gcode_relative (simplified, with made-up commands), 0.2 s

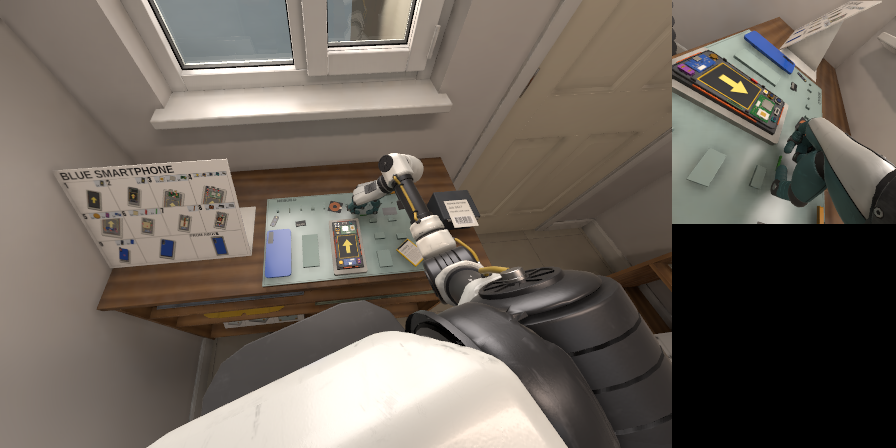R 463 -306 19, 0 0 -100, 39 92 0, 9, tips 17 30 106, 18 64 107, 7 44 74, -10 40 66, -22 40 59. Base. Camera 65 -32 708, 49 -21 -85, -39 -92 1

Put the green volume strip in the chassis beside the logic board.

G91 G1 X-0.4 Y-0.1 Z2.9 A0.0 B0.0 C-7.1 S6.4
M100 (index) 0.8 -3.7 0.7
